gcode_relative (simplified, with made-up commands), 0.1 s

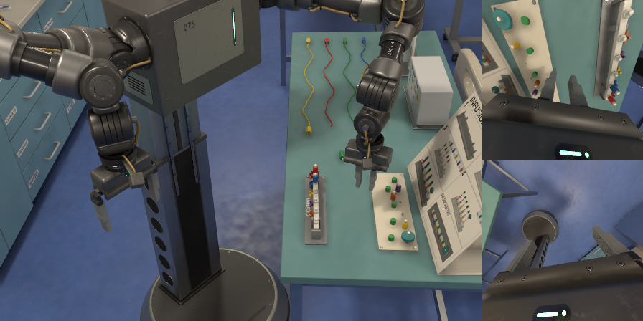R 334 -425 342, 0 0 -100, 0 -100 0, 110. L 492 179 108, -1 0 -100, -95 -32 1, 25. Camera 1141 -854 1138, -58 53 -62, 71 70 -6

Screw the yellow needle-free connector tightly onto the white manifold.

T2 G91 G1 X20.3 Y3.2 Z-1.6 A-0.1 B0.0 C11.4 S24.7
